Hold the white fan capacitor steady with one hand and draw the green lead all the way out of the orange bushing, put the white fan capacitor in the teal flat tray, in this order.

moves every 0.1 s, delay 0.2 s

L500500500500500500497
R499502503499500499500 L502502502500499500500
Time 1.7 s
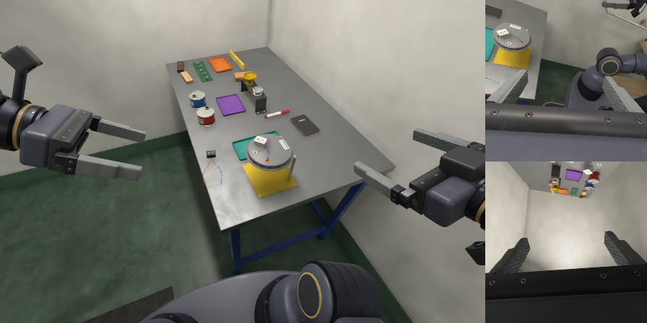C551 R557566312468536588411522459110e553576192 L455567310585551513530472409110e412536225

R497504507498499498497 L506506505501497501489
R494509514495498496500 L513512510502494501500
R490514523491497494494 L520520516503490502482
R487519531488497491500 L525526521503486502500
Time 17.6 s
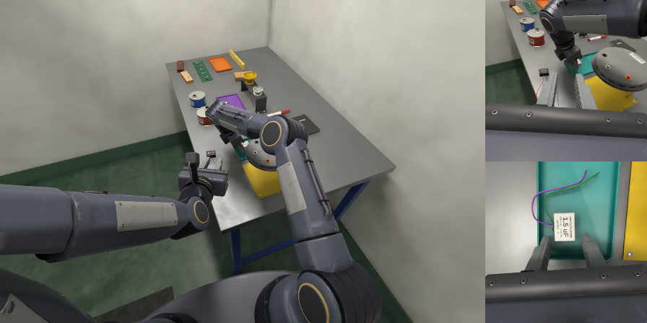C551 R495672413533593517545500411044e521592345 L476618349512538592599500487025e437533262

R498488498
R498480498
R497472497e502490497
R497464497
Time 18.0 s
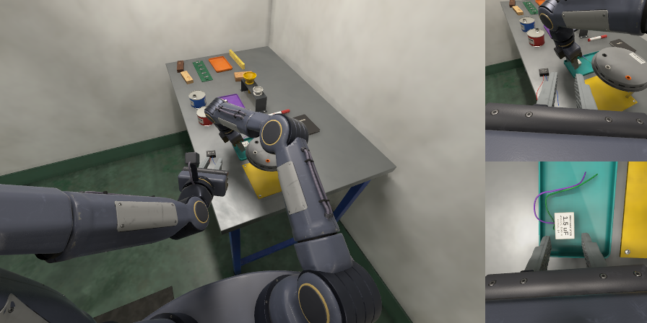C551 R494666412533593517545500411044e521589344 L476618349512538592599500487025e437533262

R500458498
R500453499
R500452499
R499456498
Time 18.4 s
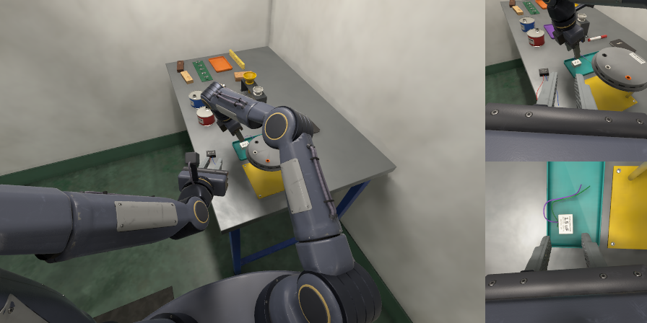C551 R493647412533593517545500411044e522581341 L476618349512538592599500487025e437533262

R500464498
R500474499
R500486499
R500493499
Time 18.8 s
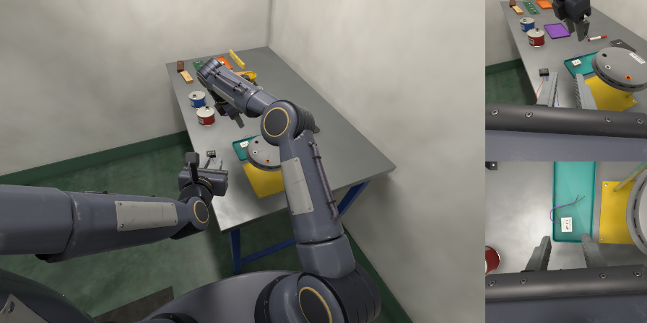C551 R493634412533593517545500411044e520577339 L476618349512538592599500487025e437533262

hold
hold
hold
hold
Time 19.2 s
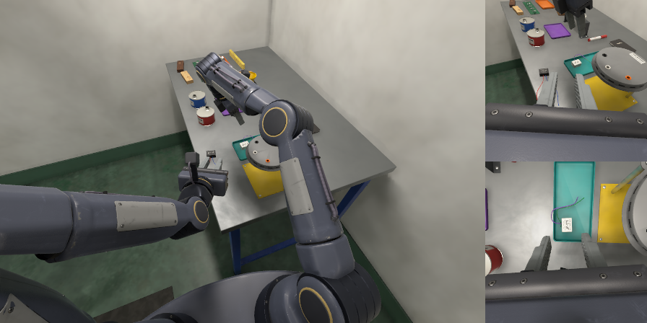C551 R493633412533593517545500411044e520576338 L476618349512538592599500487025e437533262

hold
hold
hold
hold
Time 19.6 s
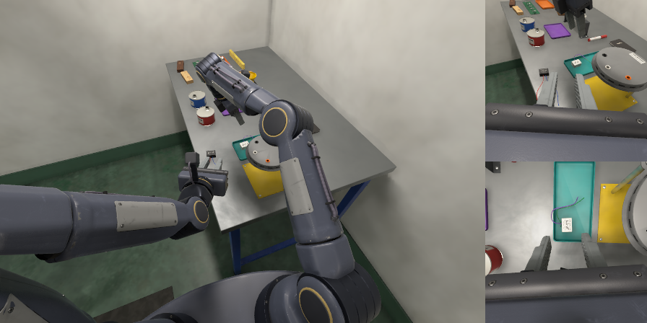C551 R493633412533593517545500411044e520576338 L476618349512538592599500487025e437533262

hold
hold
hold
hold
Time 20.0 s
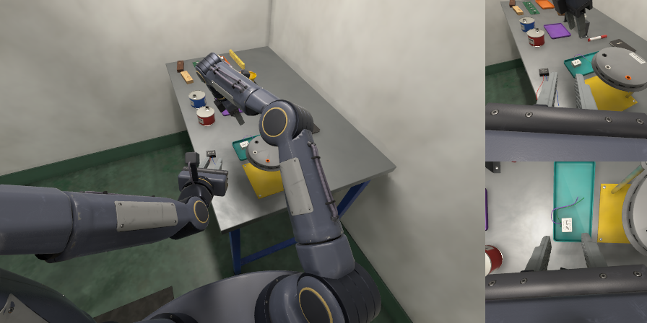C551 R493633412533593517545500411044e520576338 L476618349512538592599500487025e437533262

done
